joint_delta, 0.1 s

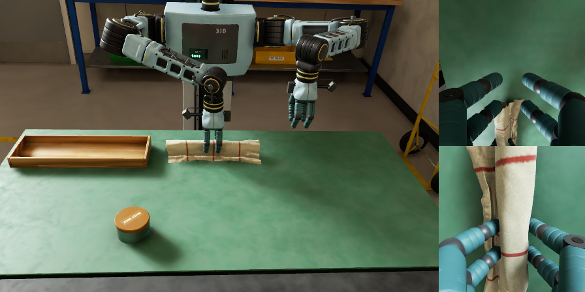R joints 104 13 -111 93 104 -73 -106, 441 5 32, -1 0 -100, -100 -2 1, 24, tips 19 -18 131, 19 23 132, -19 21 132, -19 -19 132. L joints 110 59 -100 105 -78 94 45, 464 262 141, 0 0 -100, 100 0 0, 21, tips 19 19 131, 19 -18 131, -19 -19 131, -19 19 131. Torso joints 654. Base. Camera 1448 -41 706, -83 6 -56, 4 100 4

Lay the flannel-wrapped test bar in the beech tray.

R517505518502515478497485t500518493i500469487m500471487r500529486 L500501500501500500500499t500499500i500500500m500500500r500501500 B500500500
